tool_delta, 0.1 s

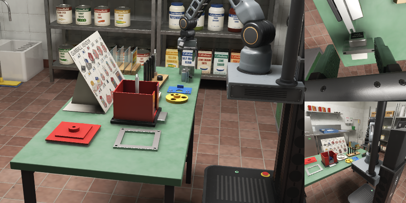R 193 610 2182, 0 100 0, -99 0 17, 62. Base. Camera 718, 1 37 93, 100 -2 0

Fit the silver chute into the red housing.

R485502516499499507500 B500500500
